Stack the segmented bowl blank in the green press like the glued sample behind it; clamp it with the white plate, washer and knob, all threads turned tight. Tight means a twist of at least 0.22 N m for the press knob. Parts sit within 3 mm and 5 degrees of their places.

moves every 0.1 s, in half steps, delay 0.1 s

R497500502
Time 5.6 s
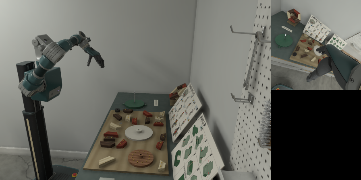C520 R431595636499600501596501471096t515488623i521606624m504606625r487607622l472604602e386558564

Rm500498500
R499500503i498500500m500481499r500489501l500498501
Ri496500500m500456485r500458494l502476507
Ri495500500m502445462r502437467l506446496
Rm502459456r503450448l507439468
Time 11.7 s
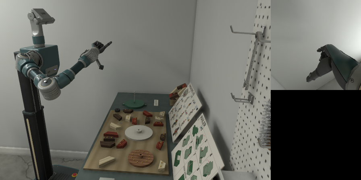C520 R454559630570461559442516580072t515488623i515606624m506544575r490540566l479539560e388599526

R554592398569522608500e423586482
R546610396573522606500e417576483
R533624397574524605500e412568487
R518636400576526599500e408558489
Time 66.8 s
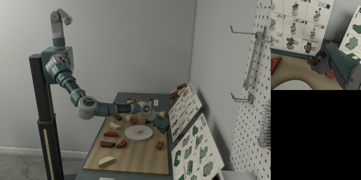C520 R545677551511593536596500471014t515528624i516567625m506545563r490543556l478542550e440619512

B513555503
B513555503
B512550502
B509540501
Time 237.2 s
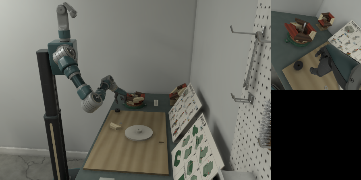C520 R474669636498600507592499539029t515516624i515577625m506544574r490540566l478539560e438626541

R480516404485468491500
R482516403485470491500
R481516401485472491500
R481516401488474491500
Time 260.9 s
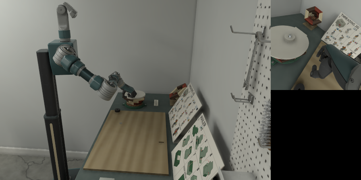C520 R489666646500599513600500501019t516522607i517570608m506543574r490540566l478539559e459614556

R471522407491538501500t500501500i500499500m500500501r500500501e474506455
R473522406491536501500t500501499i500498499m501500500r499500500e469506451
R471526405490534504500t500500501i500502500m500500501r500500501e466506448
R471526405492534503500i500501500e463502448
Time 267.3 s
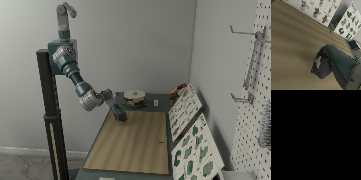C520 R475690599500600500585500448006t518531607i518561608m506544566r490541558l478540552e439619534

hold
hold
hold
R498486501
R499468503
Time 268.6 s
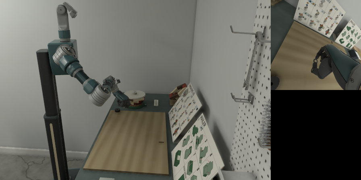C520 R481670619500600500591500459006t518531607i518561608m506545565r490543557l478541552e452617547

R524480596500480500500e532496574
R524482596500480500500e529494574
R524482596502480499500e526490573
R524482596502480499500e524488572
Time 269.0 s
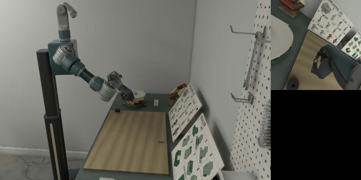C520 R488667639500600500596500472006t518531607i518561608m506545565r490543557l478541552e459617564

R524480596501480497500e520486574
R522480597499482498500e517484577
R521482595500484500500e512482580
R523484594502486499500e508480577
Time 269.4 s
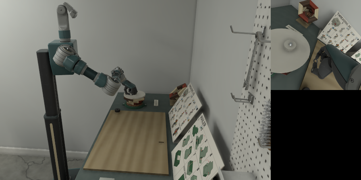C520 R494663660500600499599500487006t518531607i518561608m506545565r490543557l478541552e464614581

R521490583502490499500
R517496569502492499500
R512506549500494500500
R506512529
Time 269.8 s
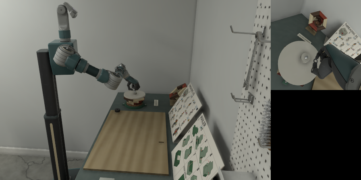C520 R499661678500600500600500495006t518531607i518561608m506545565r490543557l478541552e465610596

R501508513
hold
hold
hold
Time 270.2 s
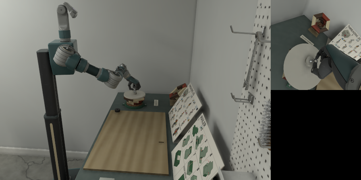C520 R500662682500600500600500496006t518531607i518561608m506545565r490543557l478541552e464610600

R497500499
R496502498
hold
hold
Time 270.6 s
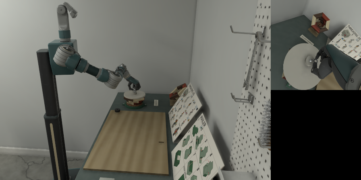C520 R500663682500600500600500496006t518531607i518561608m506545565r490543557l478541552e464610600

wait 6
R498500508
R498502515
R499504517
R498506513
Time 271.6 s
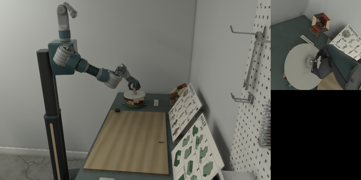C520 R500663683500600500600500496006t518531607i518561608m506545565r490543557l478541552e463610602

R497506507
R497506502
R497506499
R499506498t499503498
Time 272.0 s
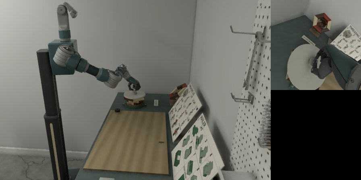C520 R500664685500600500600500496006t518531607i518561608m506545565r490543557l478541552e463611603

R500506500
hold
hold
R496502500
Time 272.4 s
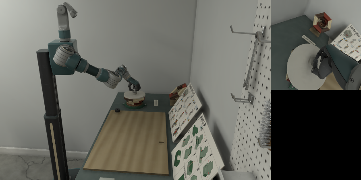C520 R500666685500600500600500496006t517532607i518560607m506545565r490543557l478541552e462611604

hold
hold
R497502499t501503498i501495498
R497504499
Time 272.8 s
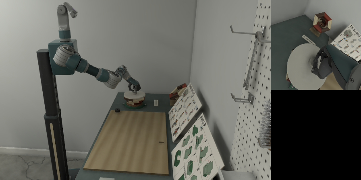C520 R500666685500600500600500496006t517532606i518560607m506545565r490543557l478541552e462611603

R497506499
R498506501
R497504502
hold
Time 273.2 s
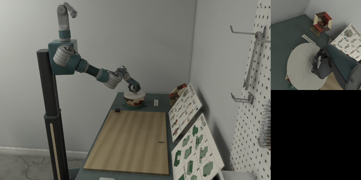C520 R500667685500600500600500496006t517532607i519560608m506545565r490543557l478541552e462612603

hold
Rt500502499i500497499
Rt500499500i500499500
R497500499i500501500
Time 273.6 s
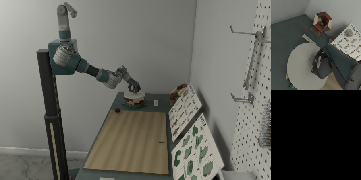C520 R500667685500600500600500496006t517532606i519561608m506545565r490543557l478541552e462612603

Rt500498500i500502499
Rt500497500i500503500
Rt500497500i500503500
Rt500495500i499506500m500499503r500500502l500499502
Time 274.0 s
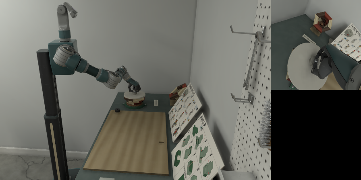C520 R500668685500600500600500496009t517530606i518563607m506545565r490543557l478541552e462612603

Rm500499505r500500504l500499504
Rm500499507
Rm500500506r500498506l500500503
R498496501m500500504
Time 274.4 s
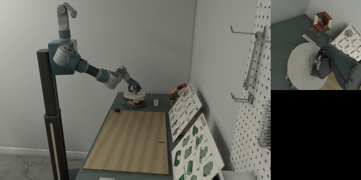C520 R500668685500600500600500496016t517525606i518568607m506544570r490542561l478540556e462612603

R498492501l500500502
R498484501r500500502
R497472499r500500501l501500501
R497464499e516474495
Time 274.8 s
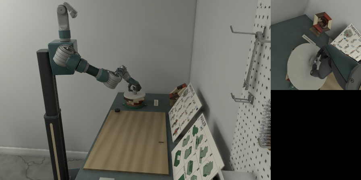C520 R500666685500600500600500496016t517525606i517569607m506544574r490540565l478540558e462612603

R497462499l501499501e522462498
R498472501e517468497
R498486501e507484500
hold
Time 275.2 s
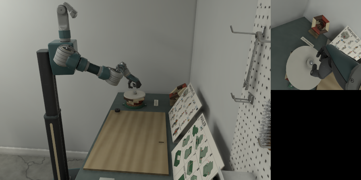C520 R500659685500600500600500496016t517525606i517569607m506544574r490540566l479539559e466605603

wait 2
Rt500500501i499501502m500500501
Rt501494509i499509511m500501512
Rt501482516i501522517m499509532
Rt501472515i503531513m499538546
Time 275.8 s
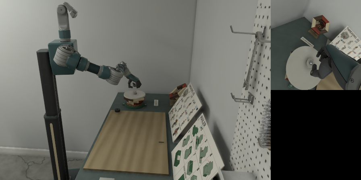C520 R500658685500600500600500496019t517524609i516572612m506543577r490540566l479539559e466605603

Rt500470508i505523506m501559537
Rt498481502i506510501m501544519
Rt497492499i504505499m501525502
Rt498497499m500511499
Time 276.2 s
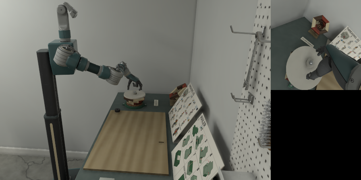C520 R500658685500600500600500496093t518491624i521603625m506595626r490540566l479539559e466605603

hold
hold
hold
hold
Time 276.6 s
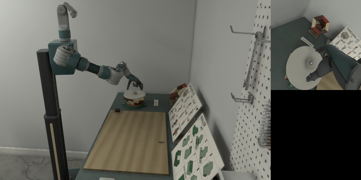C520 R500658685500600500600500496096t515488623i523603625m506606625r490540566l479539559e466605603

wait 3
R496484498500496500500t500504501i501500500m500499500
R493470493500490500500t500512501i501494500m500493500
R486470481499484498500t500516501i500489500m500488500
R477478467500476500500t499514501i500490500m500488500
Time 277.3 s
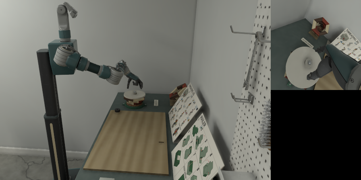C520 R499654684500600500600500501089t516496624i524599626m506602625r490540566l479539559e467604601

R470494455500468500500t499511500i500490500m500488500
R466510446500464500500t500506500i500491500m500488500
R459524438500464500500t500504500i500496500m500495500e503502406
R454530430500464500500i500496500m500496500
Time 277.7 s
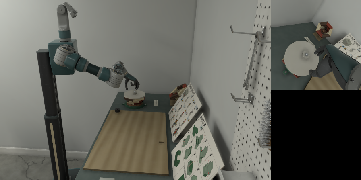C520 R493654673500600500597500525062t515509624i524586626m506586625r490540566l479539559e469604586

R454532430500464500500t500504500i500499500
R454534434500464500500t500501500
R458532439500464500500t500503500i500499500m500498500
R460532443498464501500t500499500m500499500e482488422
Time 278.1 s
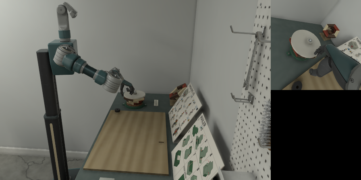C520 R483661658501600500586499551058t515512625i524584626m506584625r490540566l479539559e467605565

R461532444498462501500e481482424
R461532442500462500500t500498500e475484426
R457534435500466500500e469486423
R452536431500470500500e465486425
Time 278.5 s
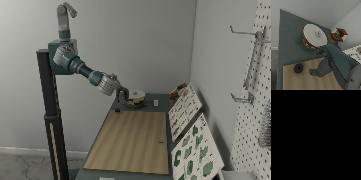C520 R475668645501600500569499573058t515511625i524583626m506583625r490540566l479539559e462602548

R453536432500474500500
R459534441498478501500
R469526458498486501500
R479518473500492500500
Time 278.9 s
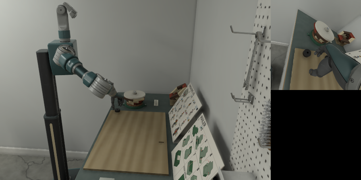C520 R465676631500600500554500584058t515510625i524583626m506583625r490540566l479539559e454600534

R490510487
hold
R498500501
hold
hold
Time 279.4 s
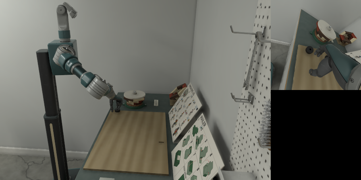C520 R463678629500600501552499585058t515510625i524583626m506583625r490540566l479539559e451600530

hold
hold
R499498503
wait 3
B501505500
B504516500
B508531499
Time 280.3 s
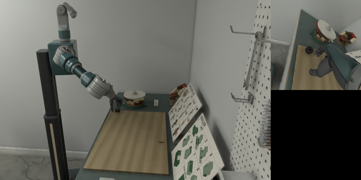C520 R464677629500600501552499585058t515510625i524583626m506583625r490540566l479539559e451600531

B510540499
B510538499
B507525500
R496500490500500500500
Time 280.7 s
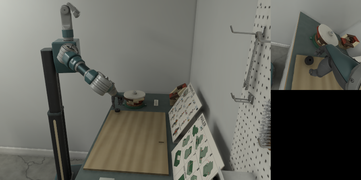C520 R466678645500600500553500585058t515510625i524583626m506583625r490540566l479539559e454600547

hold
hold
hold
hold
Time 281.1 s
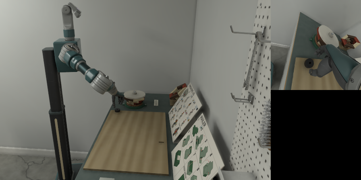C520 R466678645500600500553500585058t515510625i524583626m506583625r490540566l479539559e453599548

hold
hold
hold
hold
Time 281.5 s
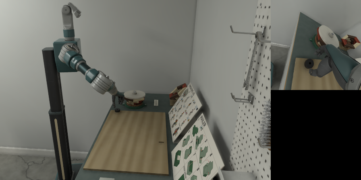C520 R466678646500600500553500585058t515510625i524583626m506583625r490540566l479539559e454600548

hold
R498510504
R496520505
R496524505
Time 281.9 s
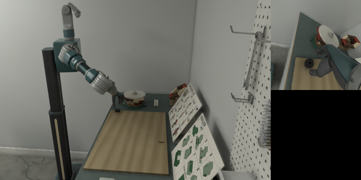C520 R466678646500600500553500585058t515510625i524583626m506583625r490540566l479539559e454600548

R496522505
R498514504
hold
hold
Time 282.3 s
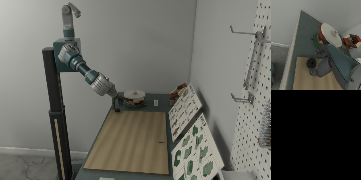C520 R466683647500600500553500585058t515510625i524583626m506583625r490540566l479539559e453603550

hold
R496510500t500505500i500496500m501495500
R496520500
R497522502i500496500m500495500
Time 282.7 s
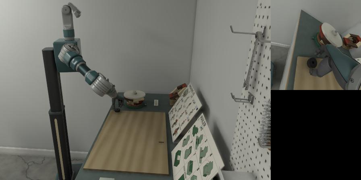C520 R465685647500600500553500585054t515513625i524581626m506581625r490540566l479539559e453604550

R497518502t500504500i500495500m500495500
R497514502t500504500i500495500m500495500
R499508503t500504500i500494500m500495500
R499506503t500504500i500494500m500495500
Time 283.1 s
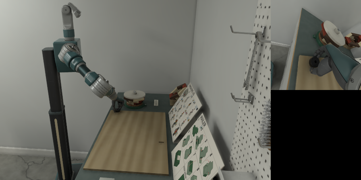C520 R465688647500600500553500585043t515517625i524575626m507574625r490540566l479539559e452606550

Rt500499500i500494500m500499500
Ri500494500
Rt500507499i500497499m500497499
Rt501515498i499497499m500494499r500500497l500500498
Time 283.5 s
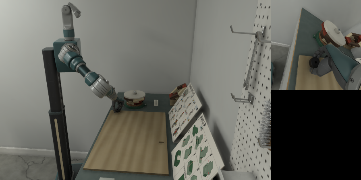C520 R465689647500600500553500585041t515516625i524570626m506573626r490540566l479539559e452606551

Rt501513498m500495499
R498498501t501513498i499496499m500495498r500500497l501500497
R498486501t501512498i500495499m500494498r500500497
R499470503500498500500t501511498l501501498
